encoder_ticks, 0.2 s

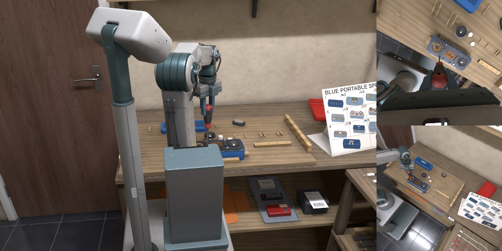R joints 32 -10 11 115 1 76 124, 358 -112 262, -2 0 -100, 56 -83 -1, 31. Torso joints 412. Base. Camera -734 58 820, 87 -7 -49, -10 -99 -2
2415,1939,2168,3356,2059,2909,3457,31,412,0,0,2048

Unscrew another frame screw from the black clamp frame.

2389,1938,2149,3367,2053,2895,3262,0,412,0,0,2048
